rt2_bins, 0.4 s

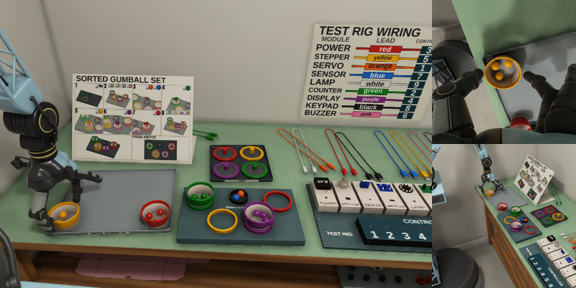R 553 216 53, 0 0 -100, 98 -19 0, 86, tips 0 -56 176, 30 125 157, 0 53 178, -30 125 157. Camera -47 -240 679, 84 7 -54, 9 -100 1

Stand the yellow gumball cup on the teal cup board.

0 128 128 122 128 128 128 134 128 132 128 128 128 128 128 123 128 128 128 128
